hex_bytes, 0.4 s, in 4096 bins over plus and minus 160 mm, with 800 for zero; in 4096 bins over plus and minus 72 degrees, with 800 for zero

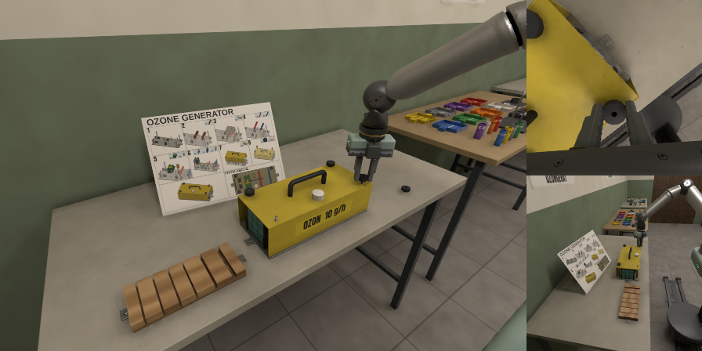R 279 385 647, 0 100 0, 99 0 -10, 26. Base. Camera 511, -1 51 86, 100 1 0

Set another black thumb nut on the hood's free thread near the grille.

7FE7FF8618007F39F1DAE800800800
